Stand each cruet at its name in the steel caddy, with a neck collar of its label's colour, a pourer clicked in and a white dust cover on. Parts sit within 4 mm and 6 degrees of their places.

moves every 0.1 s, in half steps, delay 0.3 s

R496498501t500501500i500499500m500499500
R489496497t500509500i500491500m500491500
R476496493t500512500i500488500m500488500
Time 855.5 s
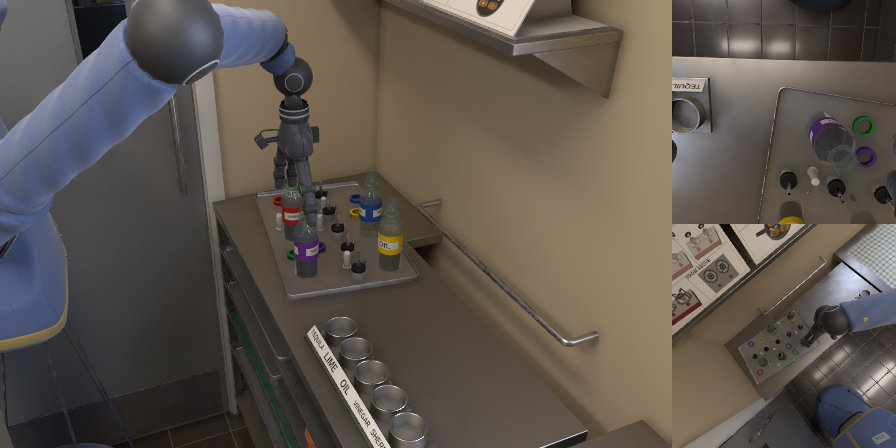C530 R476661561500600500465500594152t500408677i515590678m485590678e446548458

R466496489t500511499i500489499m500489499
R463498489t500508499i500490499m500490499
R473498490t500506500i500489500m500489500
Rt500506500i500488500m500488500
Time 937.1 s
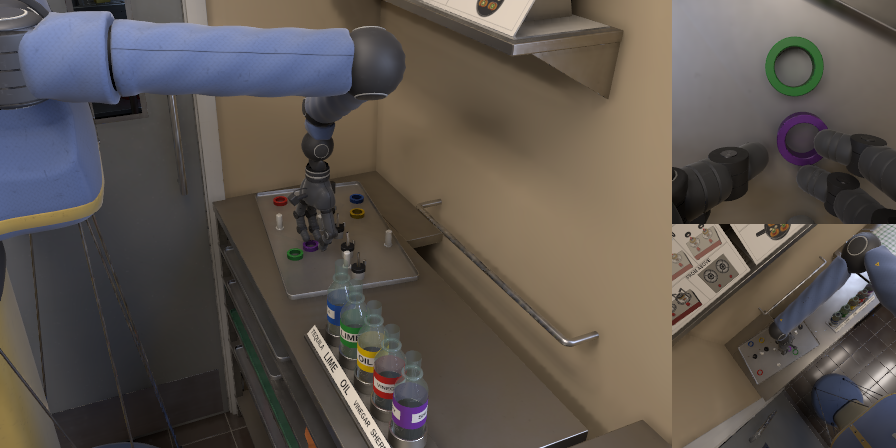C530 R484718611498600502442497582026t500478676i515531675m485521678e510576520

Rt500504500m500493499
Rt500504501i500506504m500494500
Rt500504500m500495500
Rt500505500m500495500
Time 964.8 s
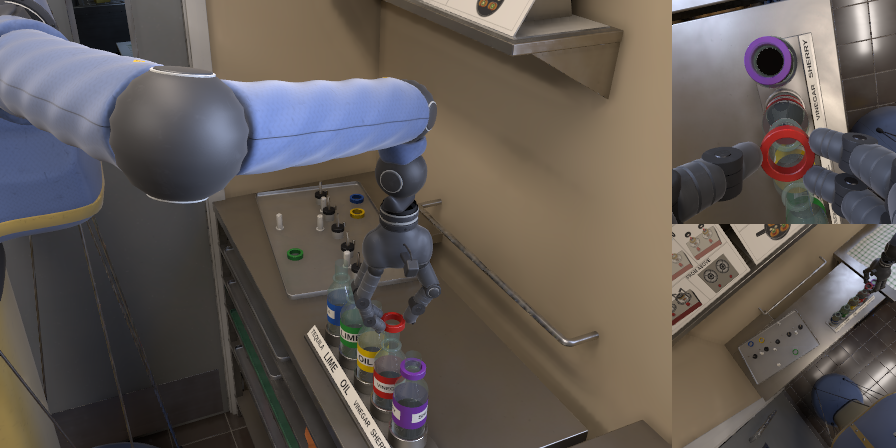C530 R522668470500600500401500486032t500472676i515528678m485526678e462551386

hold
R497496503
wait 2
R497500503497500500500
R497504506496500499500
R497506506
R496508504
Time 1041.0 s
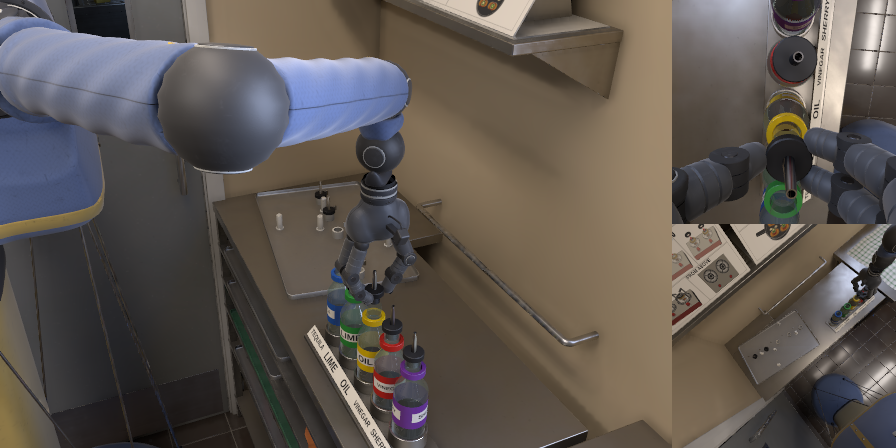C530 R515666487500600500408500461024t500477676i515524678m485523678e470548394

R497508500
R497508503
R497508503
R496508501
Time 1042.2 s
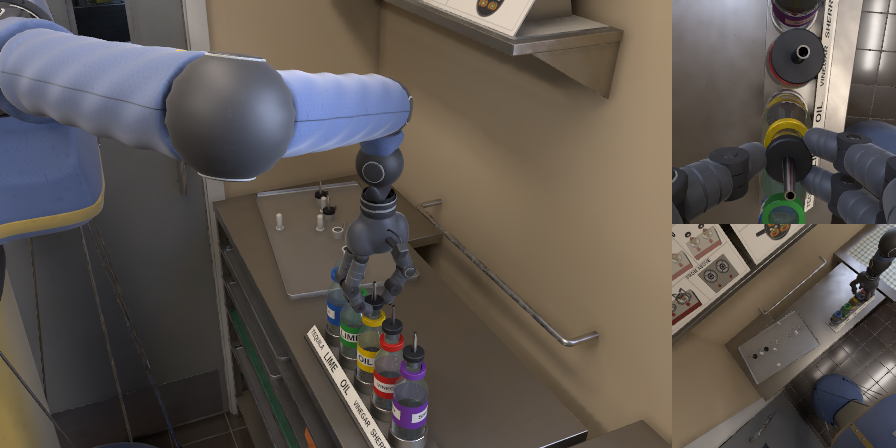C530 R515672487500600500408500461024t500477676i515523678m485523677e472550395

R499498501t500524490
R497498500
hold
hold
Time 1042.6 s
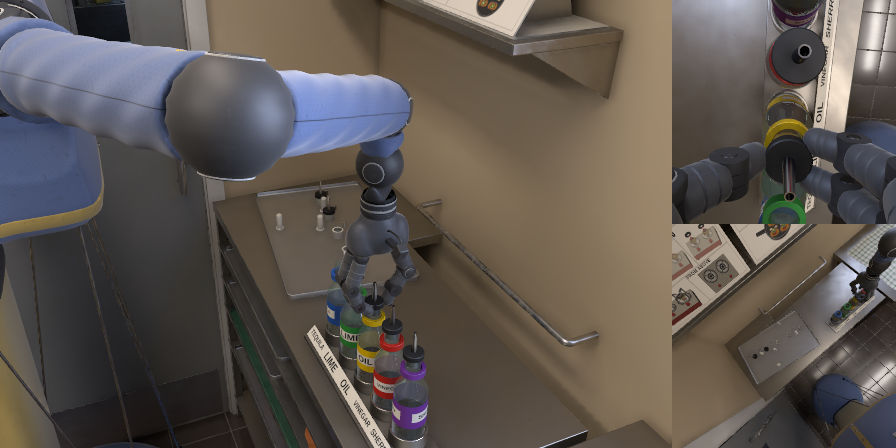C530 R515673487500600500408500461023t500477676i515523677m485522677e472550395

hold
hold
Rt500523491i500481494
R497498500t500511496i500491497m500491497
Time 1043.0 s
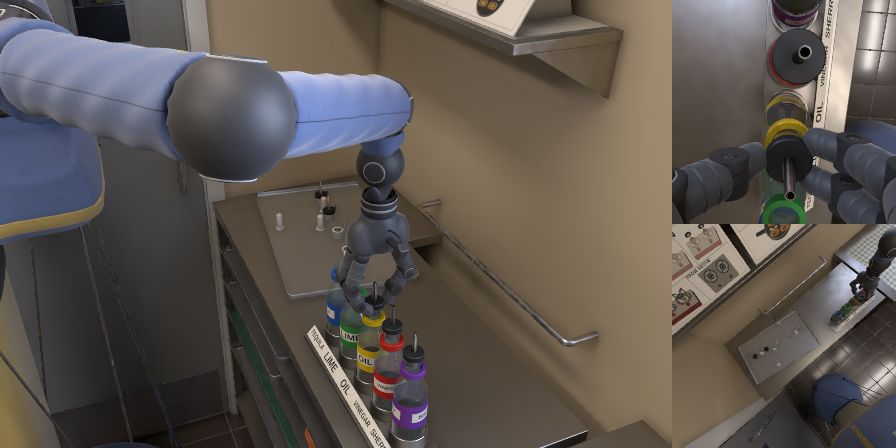C530 R515672487500600500408500461023t500477676i515523678m485523677e472550395

Rt500499500i500500501m500500501
Rt500499500i500502500m500502500
Rt500498500i500503500m500503500
Rt500497500i500504500m500504500
Rt500493500i500506500m500507500
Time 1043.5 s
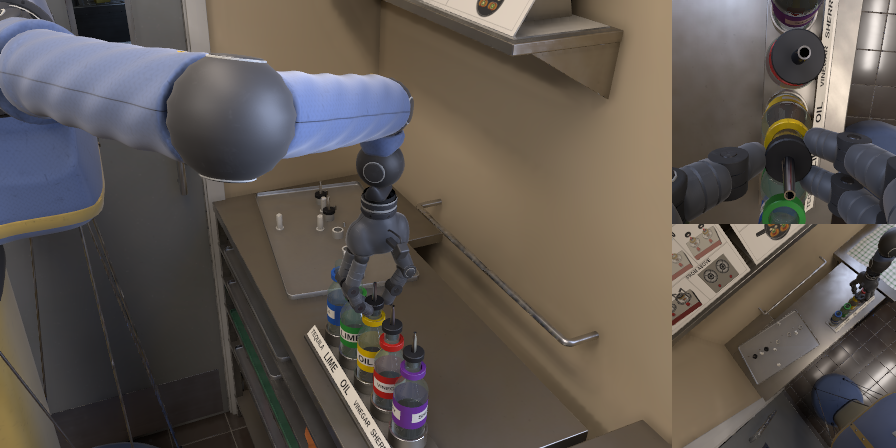C530 R515672487500600500408500461025t500476676i515524678m485523678e472550395

R496496501t500493500m500506500
hold
Rm500501500
hold
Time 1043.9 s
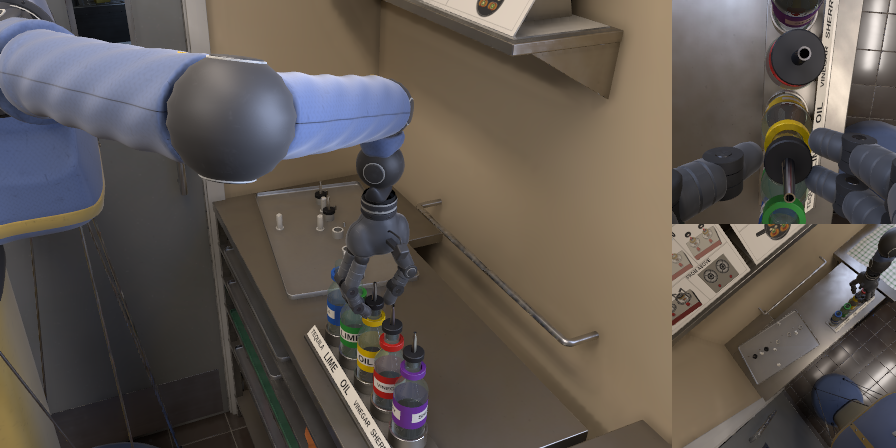C530 R515673487500600500408500461034t500472676i515528678m485528678e472551395

R499492501
R499474501
R497450503
R494424506
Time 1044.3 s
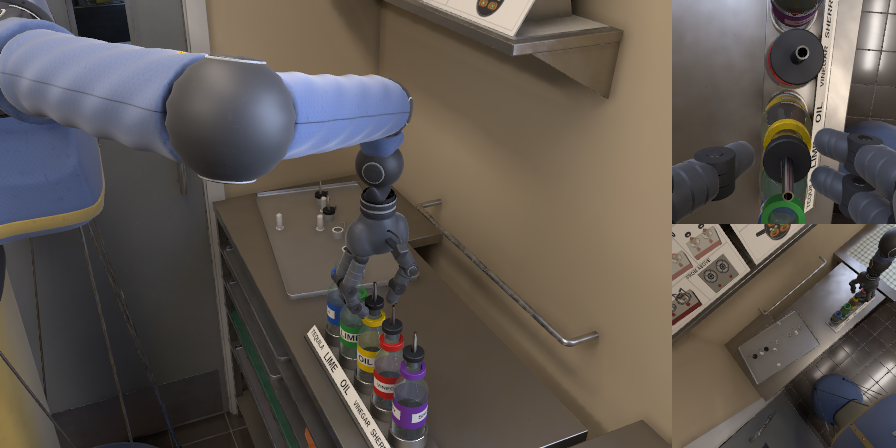C530 R515672487500600500408500461042t500467676i515531678m485532678e471551395

R493412516500502500500e494470503
R490434552e521462530
R486466593499502501500
R484498613499502501500
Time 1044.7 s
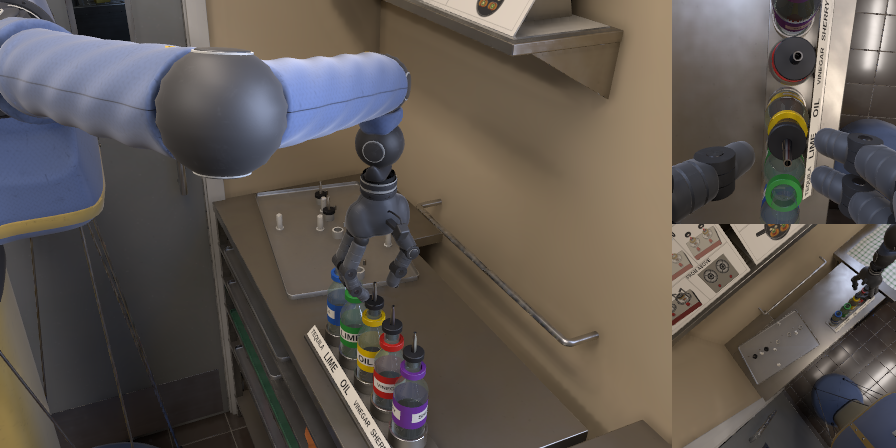C530 R515661487501600501408501461042t500467676i515531678m485532678e470548393

R485516615
R481526610500502500500e565496590
R479528609500504500500e563494593
R479530609e560500596
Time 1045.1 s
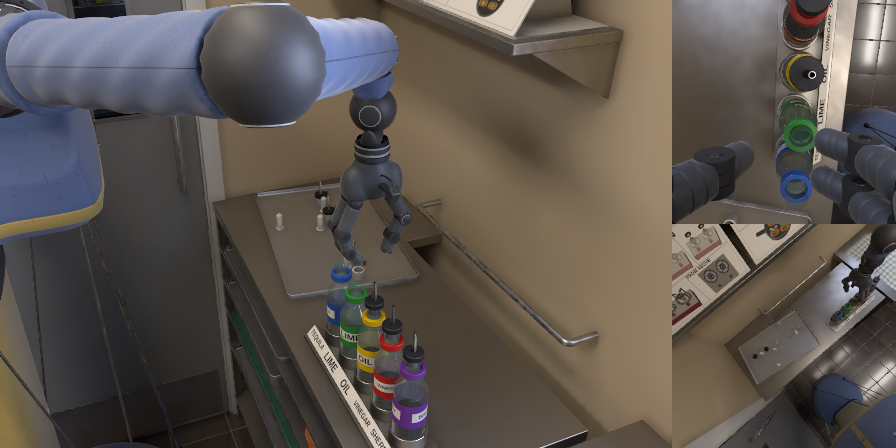C530 R512656506500600500407500462042t500467676i515531678m485532678e479541405

R482530609503502500500e554512596
R482530612503502500500e551516599
R482530612e546514599
R482530609501502499500
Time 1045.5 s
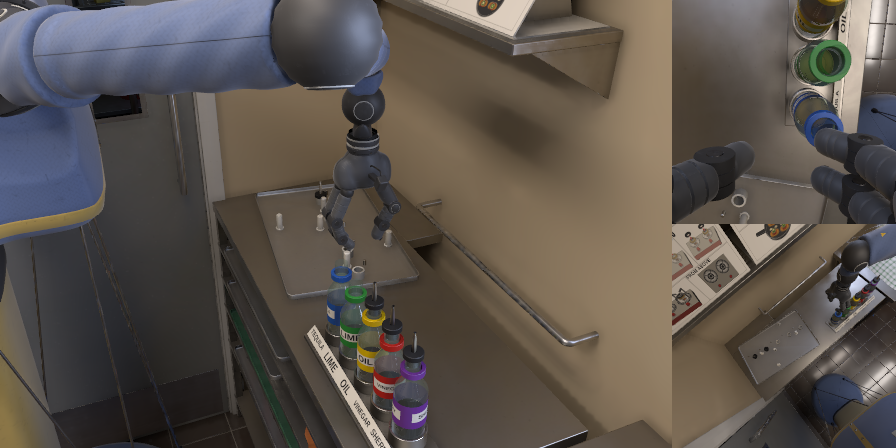C530 R509663528500600499407500464042t500467676i515531678m485532678e493539427

R482530609501504499500
R482530609
R481532610e529524607
R482530609501502499500e523522607
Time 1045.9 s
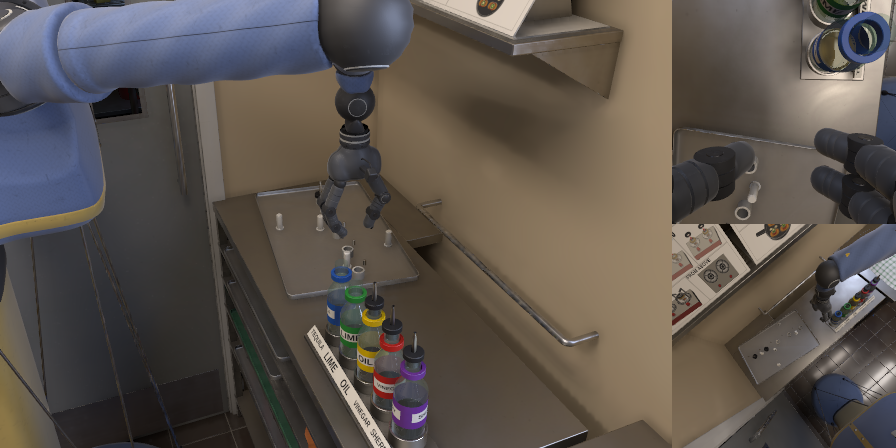C530 R506670552500600499406500466042t500467676i515531678m485532678e504541450

R481530610501504499500e519528609
R482530609e515534602
R482532609501502499500e509532607
R484532608501502499500e505532600
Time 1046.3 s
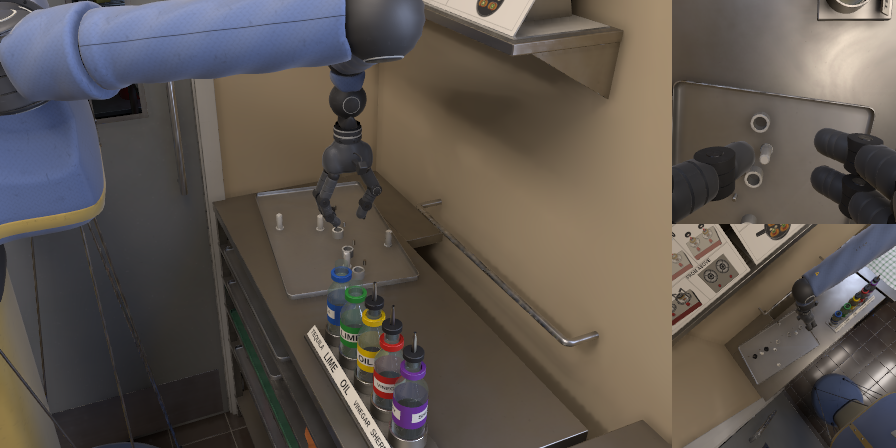C530 R502677574500600499405500468042t500467676i515531678m485532678e510546474

R481532610501502499500e500534602
R482528609501502499500e495534605
R482530609501502499500e491534603
R482530609501504499500e486538602
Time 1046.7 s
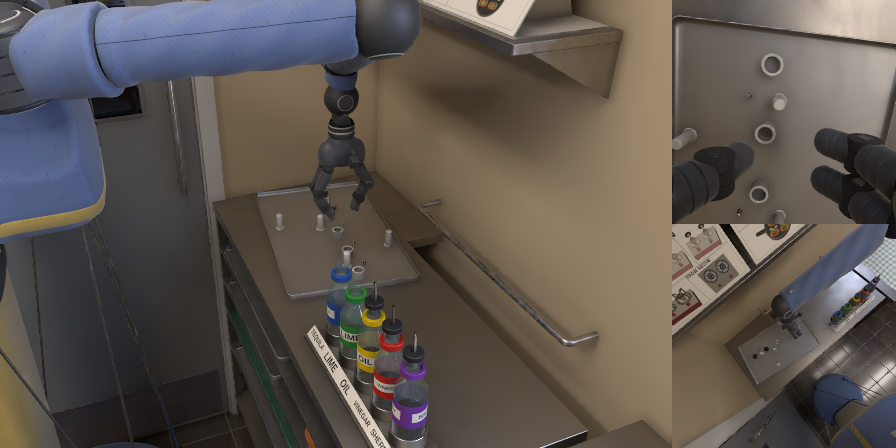C530 R499684597500600499405499469042t500467676i515531678m485532678e512552498

R481532608e482536600
R482532609501502499500e478538599
R484530605501502499500e474534598
R484528599501502499500
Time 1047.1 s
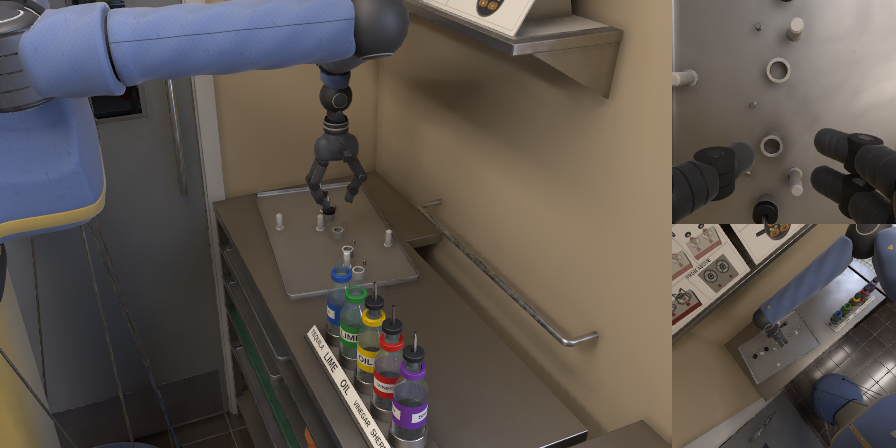C530 R496691620499600499404499472042t500467676i515531678m485532678e510559520

R488522589
R488522569501502499500
R490512550
R494504525
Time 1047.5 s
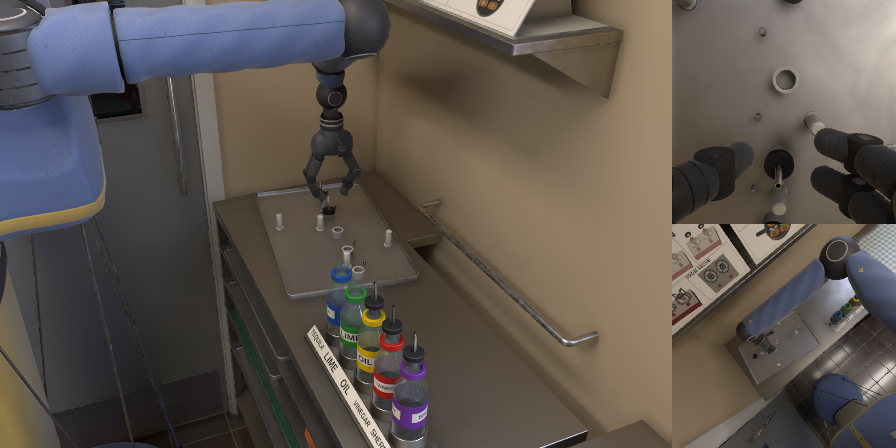C530 R493698642499600499404499473042t500467676i515531678m485532678e505565542

hold
hold
hold
hold
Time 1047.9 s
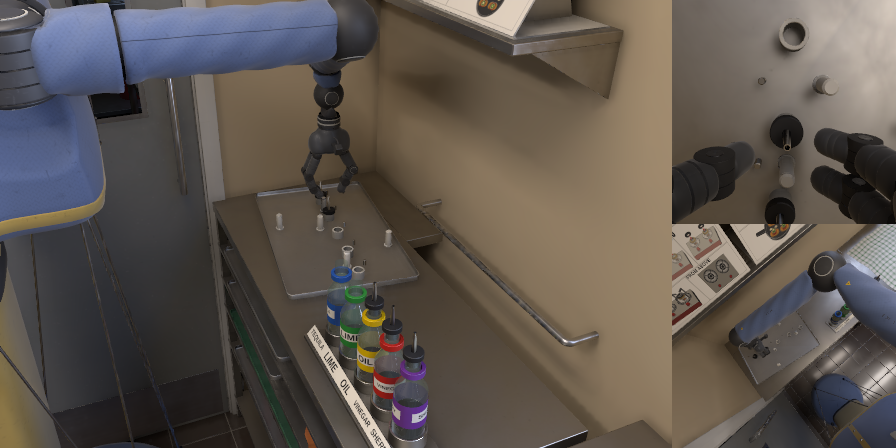C530 R491700651500600499404499474042t500467676i515531678m485532678e500569552

hold
R497514503
R496530501
R497542500
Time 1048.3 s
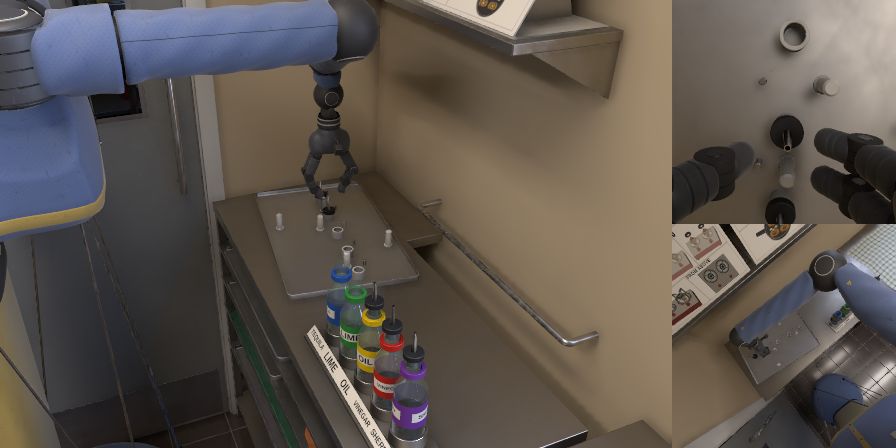C530 R491700651500600500404500474042t500467676i515531678m485532678e501569552

R499544501
R499542501
R497538500t500504500i500496500m500496500
R497528500i500495500
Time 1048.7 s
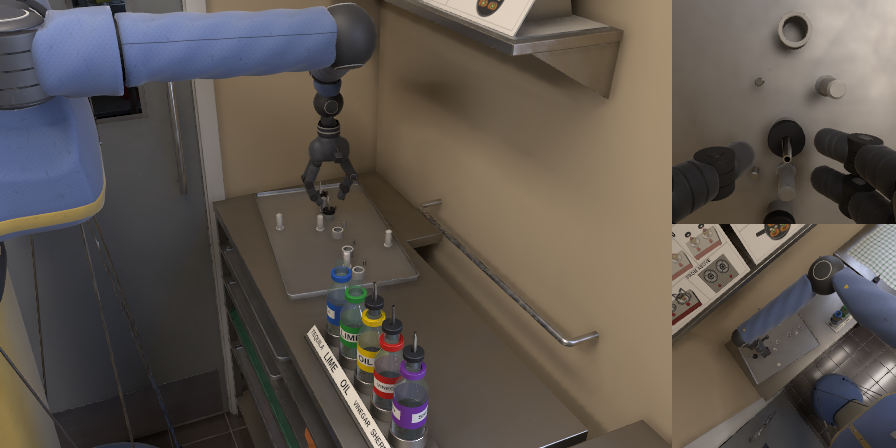C530 R491707651500600500404499474042t500467676i515531678m485532678e500573553

R496520501t500504500i500495500m500495500
R496510501t500504500i500495500m500496500
Rt500504500i500495500m500496500
Rt500504500i500495500m500496500
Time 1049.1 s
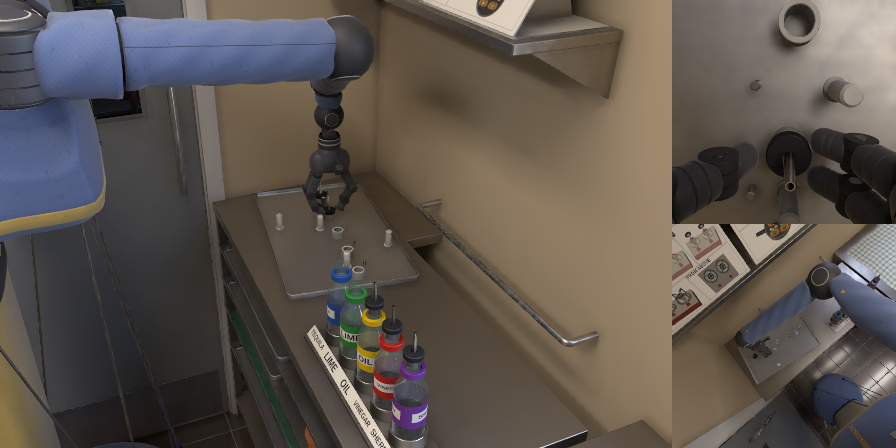C530 R491715651500600500404500474035t500470676i515528678m485528678e499579554

Rt500499500i500499500m500496500
Rm500495500
Rt500505498i500495498m500498499
Rt500515496i500488497m500491497
Rt500519494i500485495m500487495
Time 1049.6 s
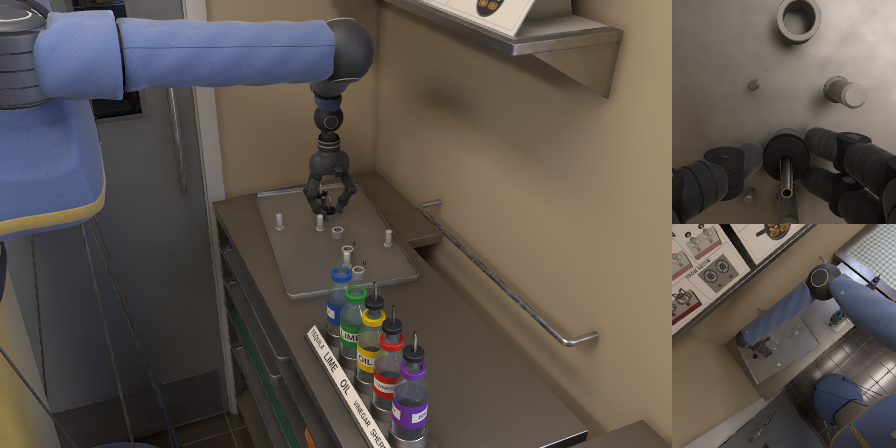C530 R491716651500600500404500474028t500473677i515524679m485524678e499580554

hold
Ri500485495m500487495
R497494500
R497474500m500487496e501482501
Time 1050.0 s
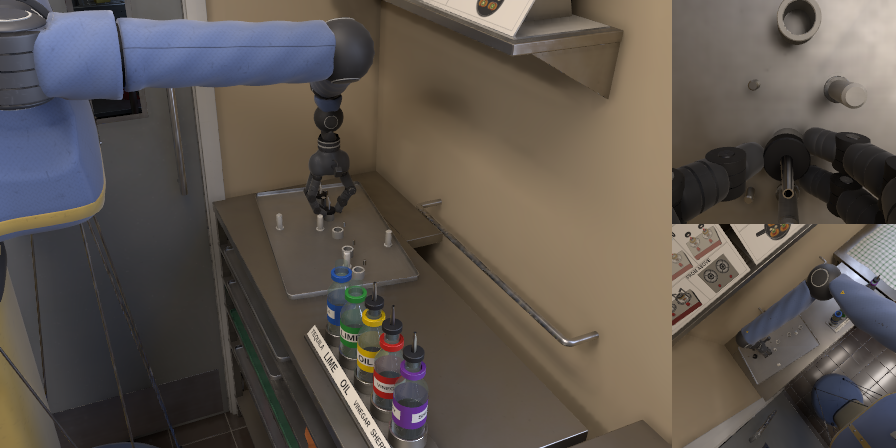C530 R491716651500600500404500474025t500475676i515523678m485522678e499580554

R499452496e506464494
R500438472t500518493i500484494m500486495
R503436443t500516494i500485495m500487496
R507442414500498500500t500517493i500484494m500486495
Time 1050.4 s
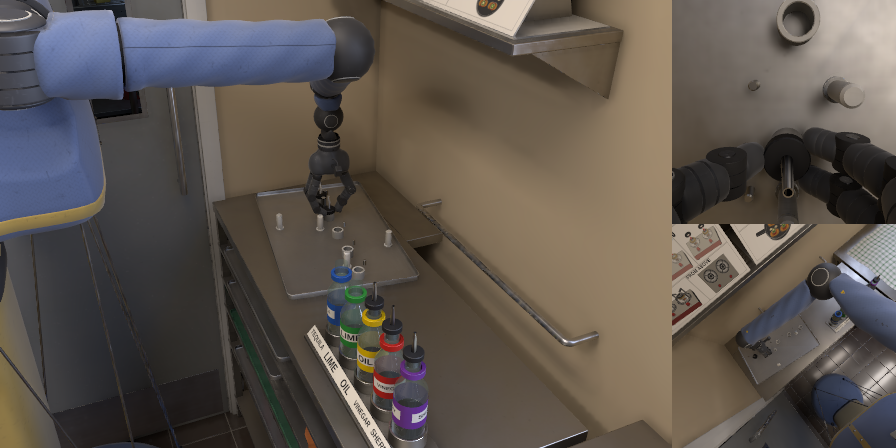C530 R491714651500600500404500474024t500476676i515523678m485522677e499578554

R509448400t500520492i500482493m500485494
R509454394t500522491i500480493m500483494
R508454395t500523490i500479492m500482493e526460402
R508454395
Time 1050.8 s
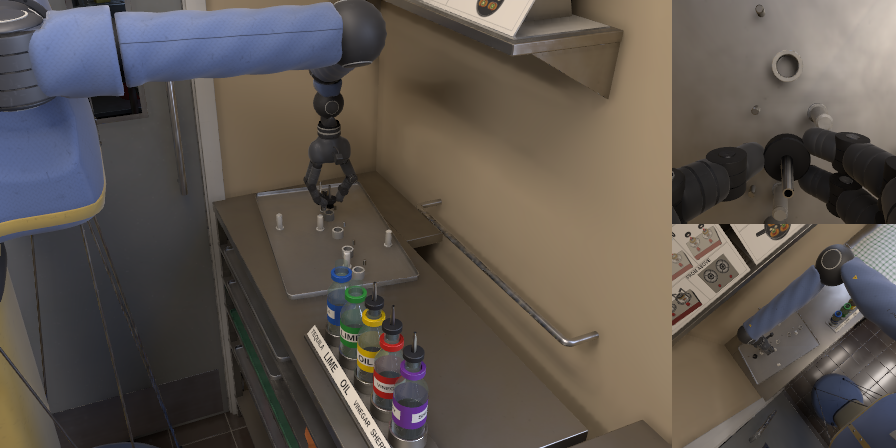C530 R492702640501600501404501473024t500476676i515523678m485522677e505568542

R508454395
R507458394497498503500
R509454394
R508454395e504466394
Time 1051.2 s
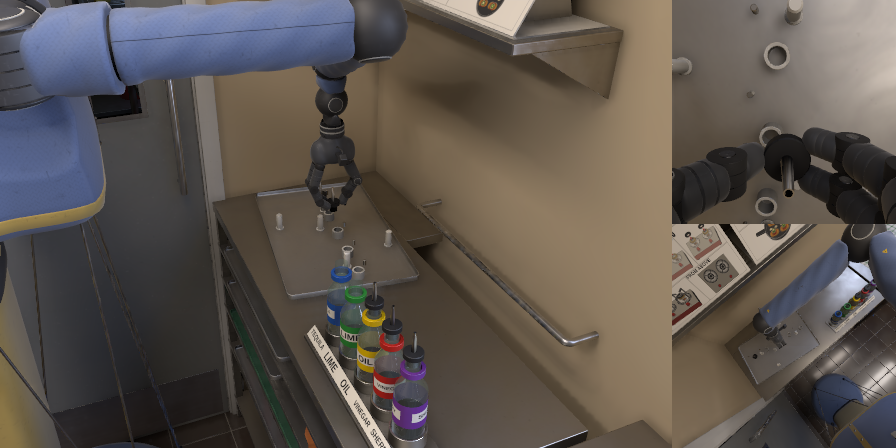C530 R495692618501600501404501473024t500476676i515522678m485522677e511560521

R509454394e498462394
R508454395497498500500
R508452395
R507454397
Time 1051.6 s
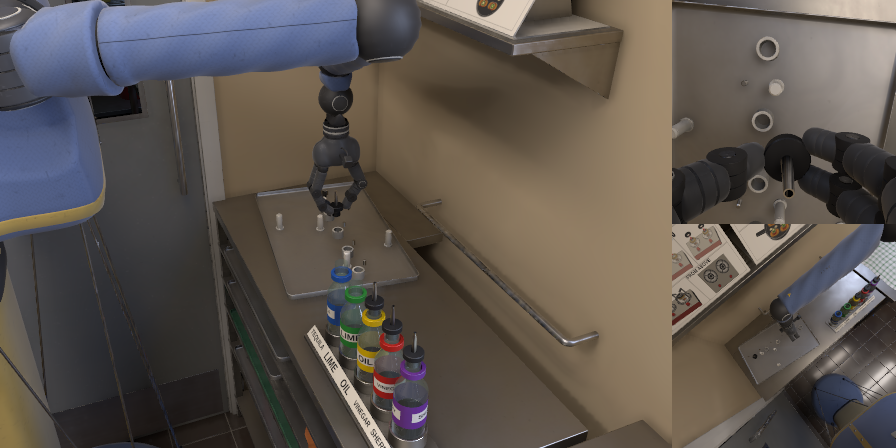C530 R497683596500600501404500472024t500476676i515522678m485522677e513553497

R508454395499500501500e478470388
R509456394
R509460394
R508464392499498501500
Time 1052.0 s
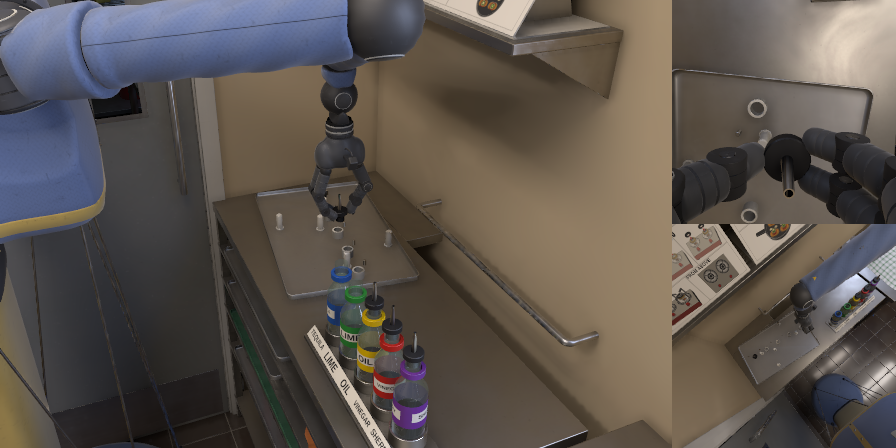C530 R499674573501600501404501471024t500476676i515522678m485522677e510546474

R508470390e458488383
R508476390e454492387
R508482390e450502389
R509490388e446512393
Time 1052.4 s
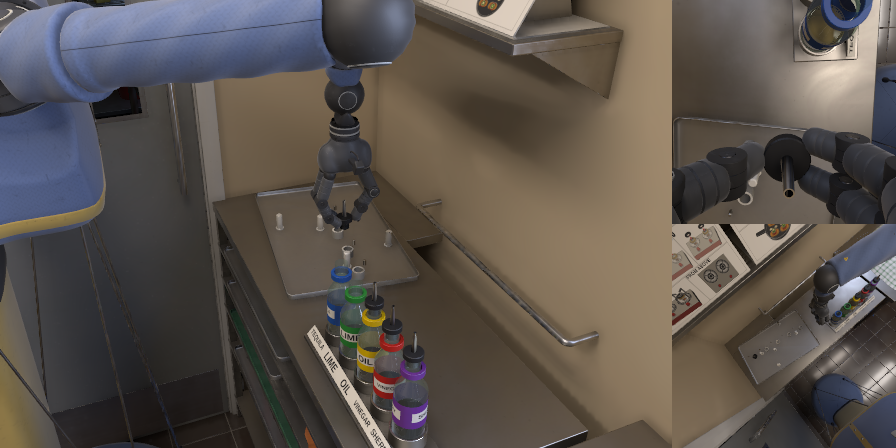C530 R502666551500600501404501470024t500476676i515523678m485522677e504541449

R508496390497498500500e443514396
R508504398e444520406
R507508411e449526415
R504508431e459522437
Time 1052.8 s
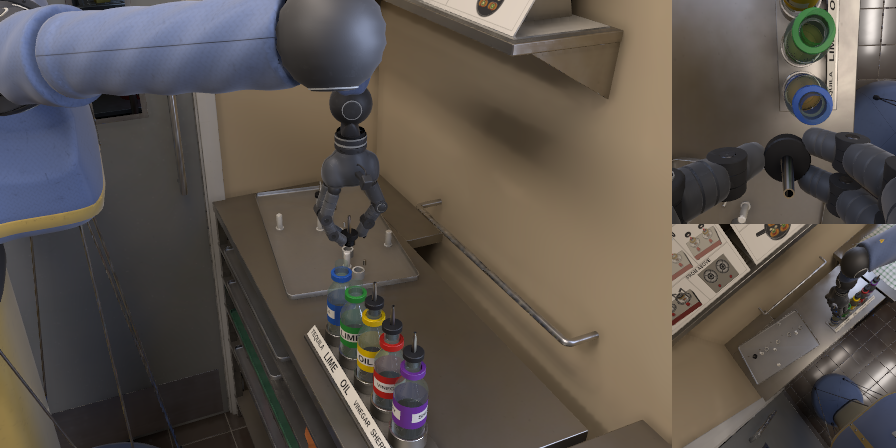C530 R504663527500600501405500470024t500476676i515523678m485522677e493541425

R503508452e469514452
R500504475
hold
hold
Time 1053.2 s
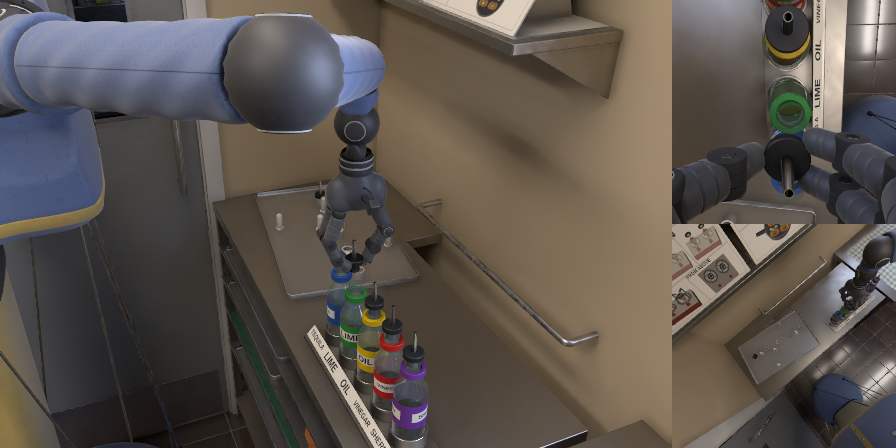C530 R506664508500600501405500469024t500476676i515523678m485522677e482545408

hold
hold
R499500501
R497504503
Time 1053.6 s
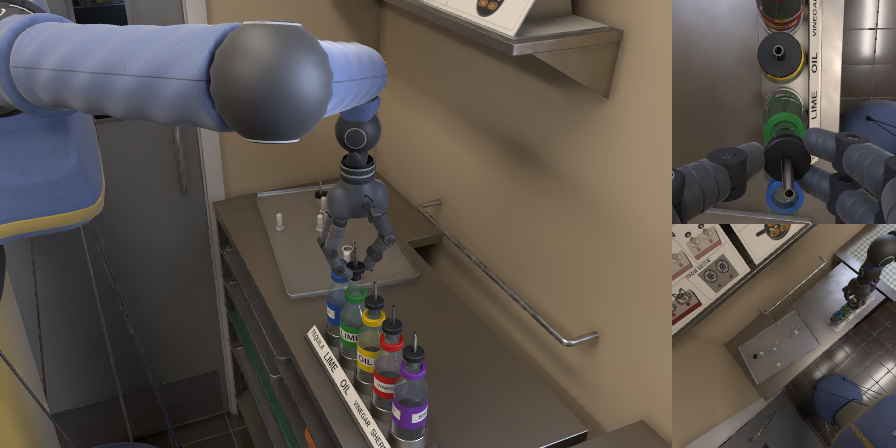C530 R506665504500600500405500469024t500476676i515523678m485522677e480545406

R497508503
R497508503
R497508503
R497508503
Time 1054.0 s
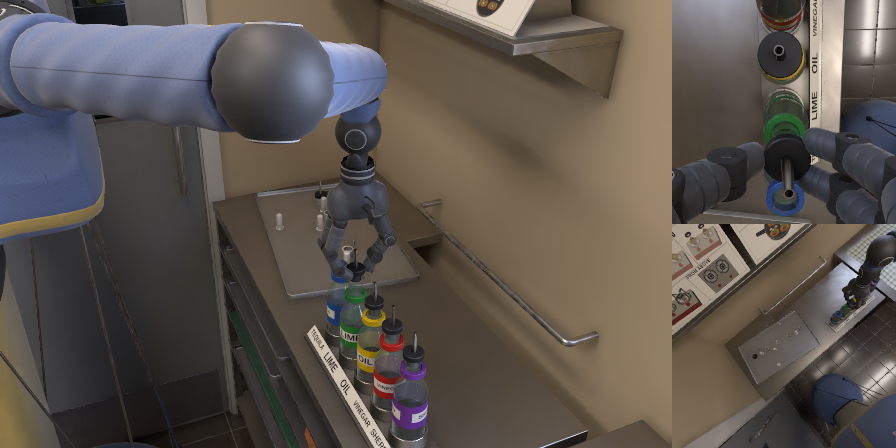C530 R506666504500600500405500469024t500476676i515523678m485522677e481546406

R497508500
R497508500
R496508501
R497508503
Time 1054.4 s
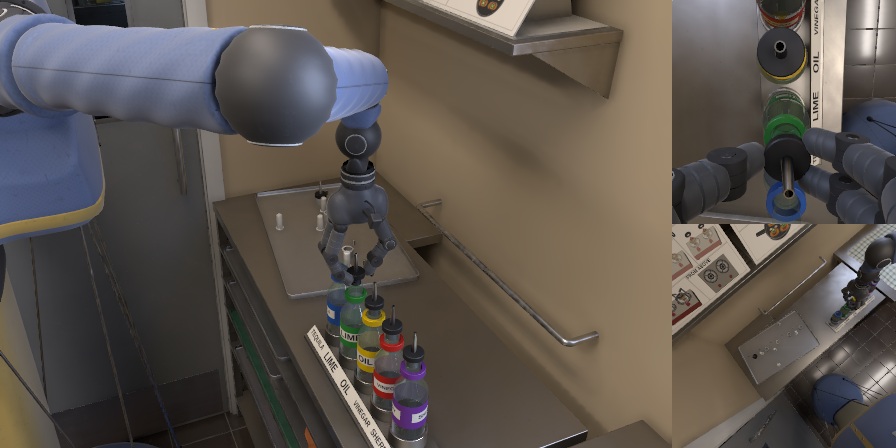C530 R507668504500600500405500469024t500476676i515523678m485522677e481547406

R497508503
R496510501
R496510501
R497508500
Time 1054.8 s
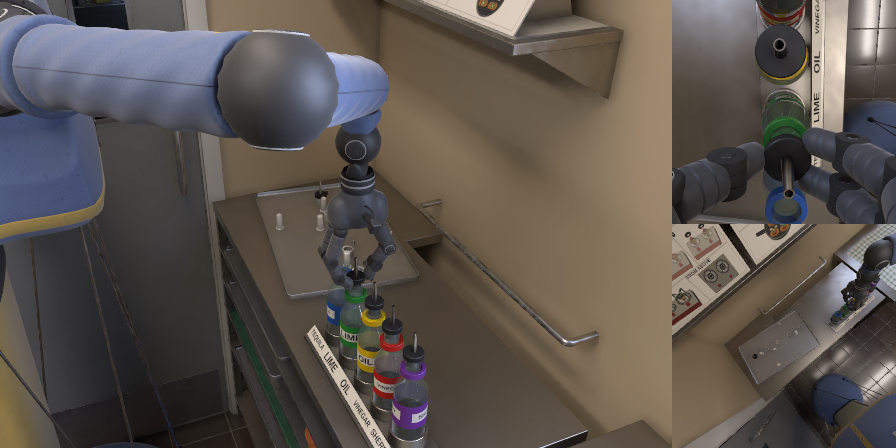C530 R507671504500600500405500469024t500476676i515523678m485522677e482548407

R497512500
R496516501
hold
R499498501
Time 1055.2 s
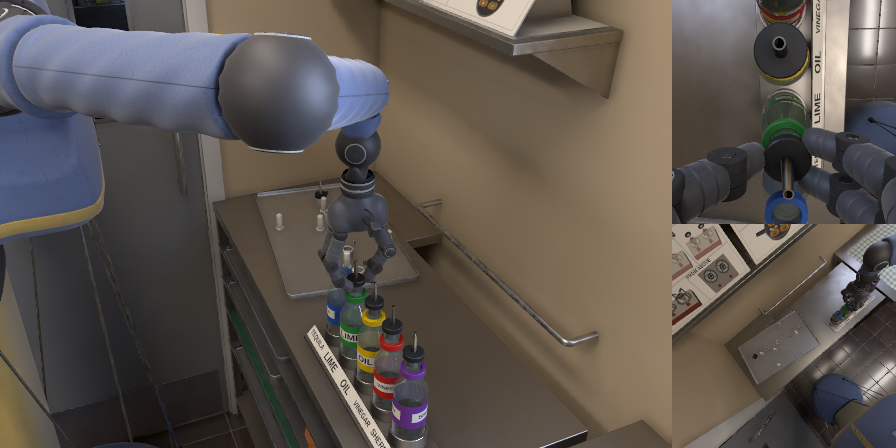C530 R507672504500600500405500469023t500476675i515522678m485521677e482549407

hold
hold
hold
hold
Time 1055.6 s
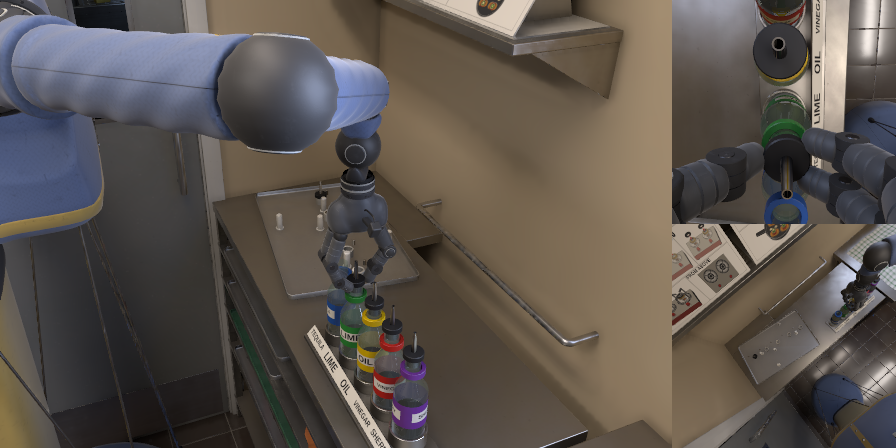C530 R507672504500600500405500469023t500476675i515522677m485521677e482549407

R496500501
Rt500523491i500481493m500484494
Rt500511497i500491498m500492498
R496498501t500499500i500500501m500500501
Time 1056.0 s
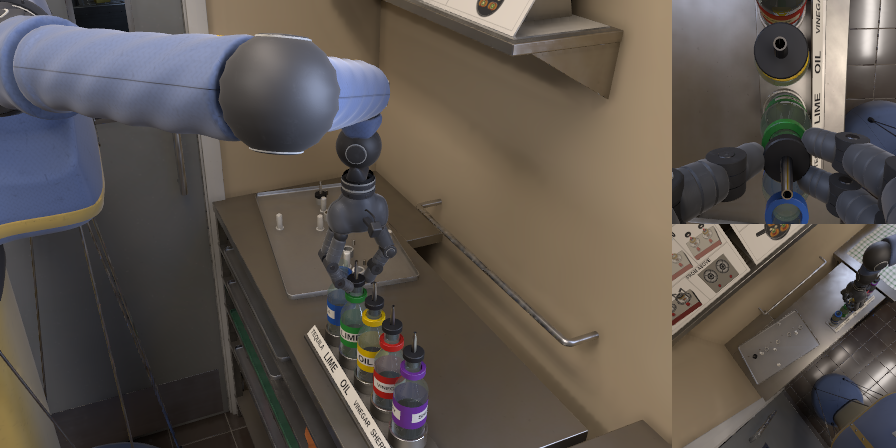C530 R507672504500600500405500469023t500476675i515522677m485521677e482549407

Rt500498500i500501500m500501500
Rt500498499i500502499m500502499
Rt500497499i500504499m500504499
Rt500494500i500507500m500507500
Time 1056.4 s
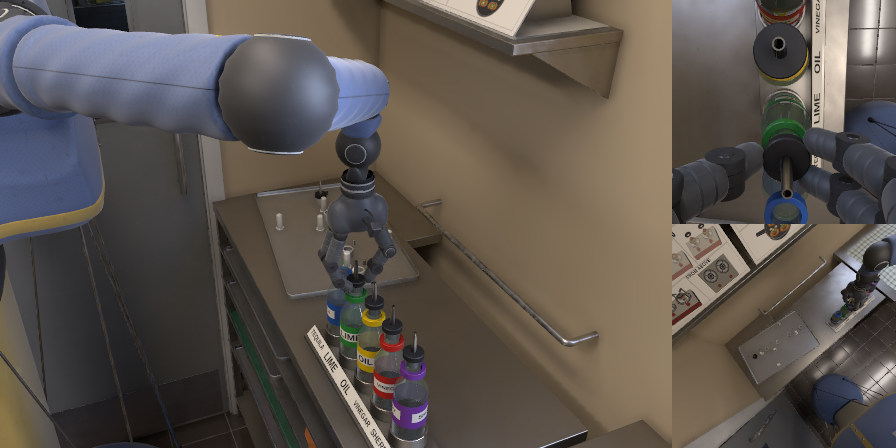C530 R507672504500600500405500469026t500474676i515523678m485522678e482549407

Rt500494501i500507500m500508501
Rt500497501m500505501
Rt500499501i500502500
hold
